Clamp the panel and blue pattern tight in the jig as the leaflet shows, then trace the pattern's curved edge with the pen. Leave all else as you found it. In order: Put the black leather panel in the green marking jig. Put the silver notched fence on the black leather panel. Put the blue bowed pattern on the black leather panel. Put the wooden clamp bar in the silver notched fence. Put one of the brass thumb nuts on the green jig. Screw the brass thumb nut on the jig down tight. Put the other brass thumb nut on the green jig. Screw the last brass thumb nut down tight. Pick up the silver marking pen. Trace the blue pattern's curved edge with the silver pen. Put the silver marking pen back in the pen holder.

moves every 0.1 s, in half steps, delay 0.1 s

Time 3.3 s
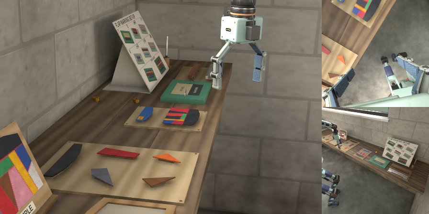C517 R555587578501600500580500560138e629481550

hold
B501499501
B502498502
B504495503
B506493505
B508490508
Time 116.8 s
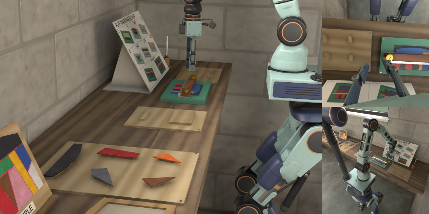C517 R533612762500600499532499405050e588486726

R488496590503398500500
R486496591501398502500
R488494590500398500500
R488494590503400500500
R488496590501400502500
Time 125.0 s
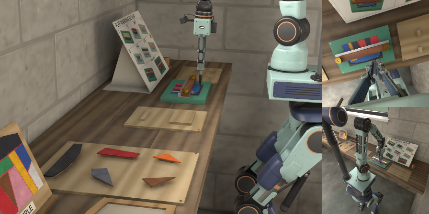C517 R542606728500600501519499598008e609479718

R499506483
R500506484
R500506484
R499506483
R497506484
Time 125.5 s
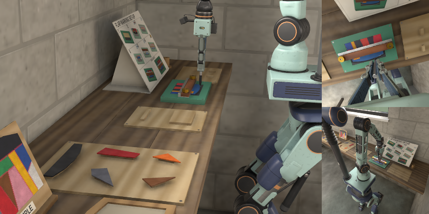C517 R542606724500600501519499598008e609479717

R499508486
R499508486
R499508483
R499508483
R497508484
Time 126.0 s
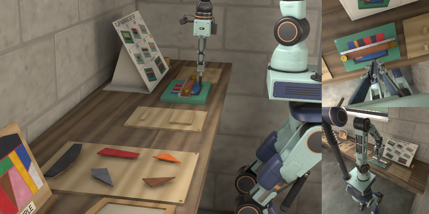C517 R542606721500600502519498598008e608479717

R497508484
R497508484
R497508484
R497508484
R496508483
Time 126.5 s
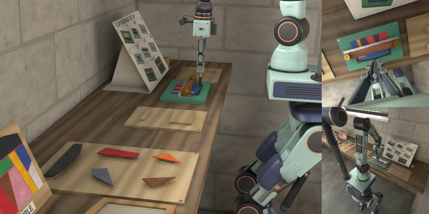C517 R541606718500600502519498598008e608479716

R496508483
R497508484
R497508484
R497508484
R496508485
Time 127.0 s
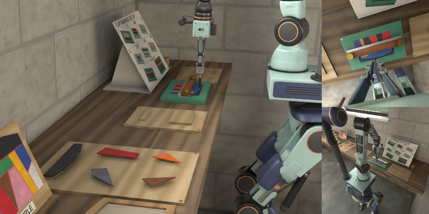C517 R540606714500600502519498598008e607479716

R496508485
R496508483
R496508483
R495508484
R496508485
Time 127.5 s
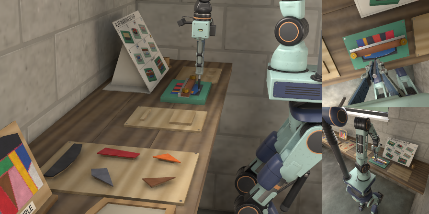C517 R539606711500600502519498598008e606480716

R496508485
R495508484
R495508484
R495508484
R495508484
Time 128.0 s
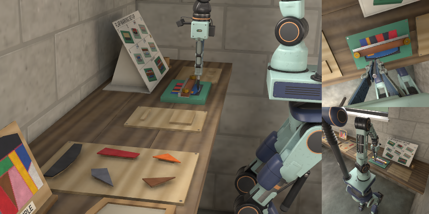C517 R538606708500600502519498598008e605480716

R494508487
R494508487
R495508484
R495508484
R495508484
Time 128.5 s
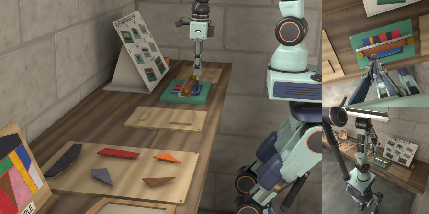C517 R537606705500600502519498598008e603480716

R493508485
R493508485
R493508485
R495508484
R495508484
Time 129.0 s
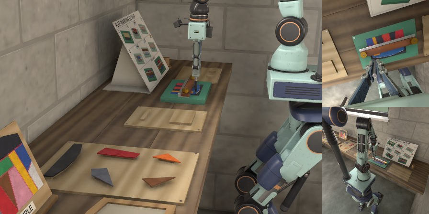C517 R536606701500600502519498598008e601481716

R493508485
R494508487
R495502491
R498496494
R502488499
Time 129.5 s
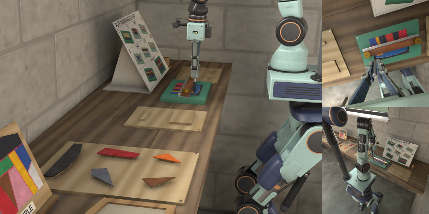C517 R534606698500600501519499598008e600481716

R504482499
R502486499
hold
hold
hold
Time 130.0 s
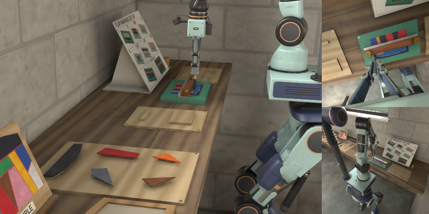C517 R535603698500600501519500598008e603480715

R500476503
R498454510
R493456542
R484472579
R481488600
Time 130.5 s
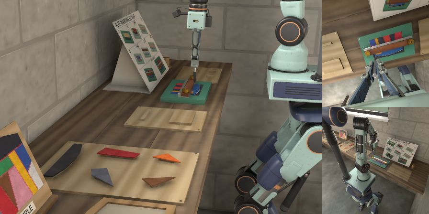C517 R533595704499600500519500598008e608479715

R479496607
R480502606501500502500
R480502609
R481500610501500502500e480508539
R481500610
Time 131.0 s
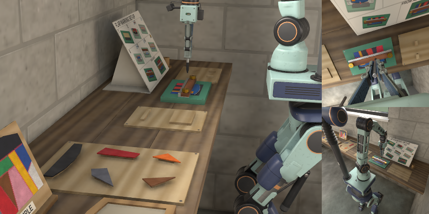C517 R528595734499600499519501598008e603481723

R480500609501500502500
R479500607
R479500607
R480500609501500502500
R480500609
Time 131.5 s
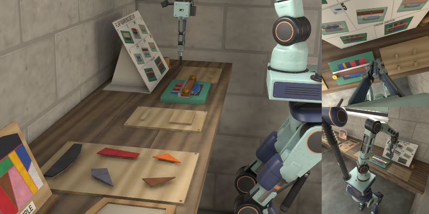C517 R523594764499600499519501598008e595485736

R480500606
R480502609503500503500
R480502606
R480500609
R480500609
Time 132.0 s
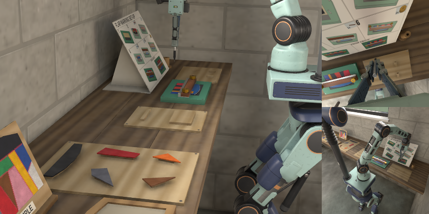C517 R518594790498600499518501598008e589492748

R480500606500500503500
R480500606
R482500605
R481502595
R486500575
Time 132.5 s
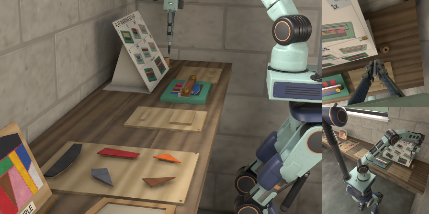C517 R512594822497600498518502598008e579512768

R490500552
R494498525
hold
R500500500
hold
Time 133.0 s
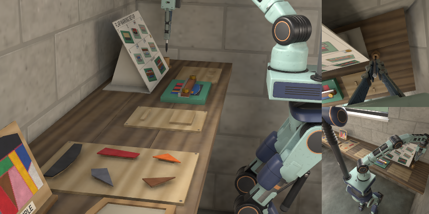C517 R510594832497600499518502598008e576518772

R500502500
R500514500
R500530500
R498536501501500502500
R500536500e506502508
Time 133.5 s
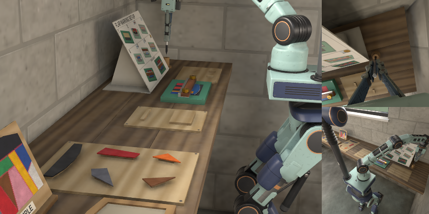C517 R511599832497600499518501598008e576518772

R500534500
R500536500
R499532498
R502528499500500500523
R500516500
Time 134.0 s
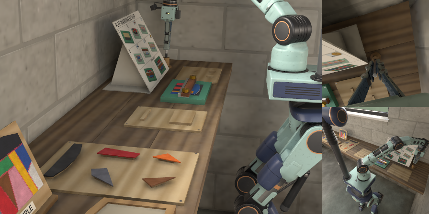C517 R511608832496600500518501598008e576520774

hold
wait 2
R500500500
hold
hold
R517490496500500500528
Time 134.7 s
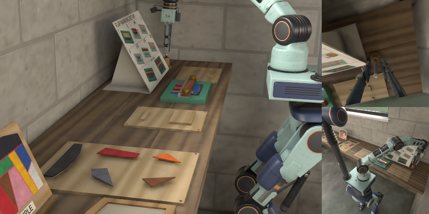C517 R511610832496600500518501598032e576520774

R539476491
R558456489502500499500
R567444487500500497500
R567436487499500496500
R561436489499500496500
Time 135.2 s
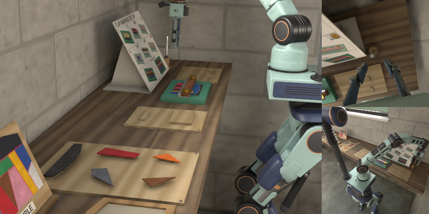C517 R522601830497600500518500598060e585509770

R543452493499500496500
R529468495499500496500
R516484497
hold
hold
